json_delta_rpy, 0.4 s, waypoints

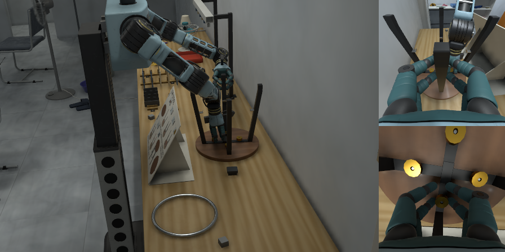R 401 22 43, 9 0 -100, 3 -100 0, 14, tips 19 -16 130, 19 14 127, -19 19 132, -19 -19 132. L 460 160 251, -14 -93 -34, -99 15 0, 14, tips 18 14 130, 19 -16 131, -19 -16 130, -19 15 130. Base. Camera 62 -1725 1025, 10 88 -46, 99 -14 -5

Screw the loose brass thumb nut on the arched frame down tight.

{"right": {"rotation": {"roll": -0.1, "pitch": -0.1, "yaw": -5.3}, "grip": 0.00, "thumb": {"thumb_x": 0.0, "thumb_y": 33.0, "thumb_z": -22.8}, "index": {"index_x": 0.0, "index_y": -41.1, "index_z": -34.2}, "middle": {"middle_x": 0.0, "middle_y": -54.4, "middle_z": -51.1}, "ring": {"ring_x": 0.0, "ring_y": 54.5, "ring_z": -51.4}}, "left": {"position": {"x": -0.8, "y": 0.4, "z": 0.9}, "rotation": {"roll": -0.1, "pitch": 0.1, "yaw": 0.0}, "grip": 0.00, "thumb": {"thumb_x": 0.0, "thumb_y": -9.3, "thumb_z": -3.5}, "index": {"index_x": 0.0, "index_y": 16.0, "index_z": -6.2}, "middle": {"middle_x": 0.0, "middle_y": 17.8, "middle_z": -7.9}, "ring": {"ring_x": 0.0, "ring_y": -16.0, "ring_z": -7.0}}, "base": {"forward": -0.1, "left": -0.2, "turn_left": 0.0}}
